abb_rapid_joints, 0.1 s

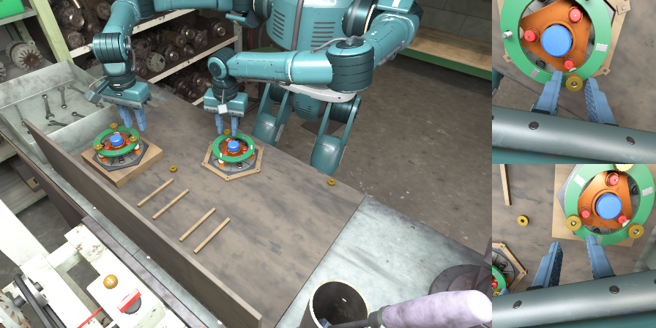R joints 91 48 -91 85 -89 90 -155, 523 -277 137, 0 0 -100, 22 -97 0, 33. L joints 94 -2 -104 92 -86 76 -70, 359 -96 78, -1 -1 -100, 29 -96 0, 31. Torso joints 365. Base. Camera 933 313 650, -60 -36 -71, -52 86 0
T_ROB_R: MoveAbsJ [91.5,47.7,-91.2,85.3,-89.0,90.1,-155.3], vmax, fine, tool0;
T_ROB_R: g_MoveTo 32.9;
T_ROB_L: MoveAbsJ [93.9,-2.2,-103.6,92.1,-86.0,75.7,-69.8], vmax, fine, tool0;
T_ROB_L: g_MoveTo 31.5;
Set_torso [364.7];
Set_base [0.0,0.0,0.0];

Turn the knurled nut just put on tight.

T_ROB_L: MoveAbsJ [94.2,-2.4,-103.8,91.7,-85.1,75.5,-42.4], vmax, fine, tool0;
T_ROB_L: g_MoveTo 32.0;
Set_base [-0.1,-0.1,0.0];
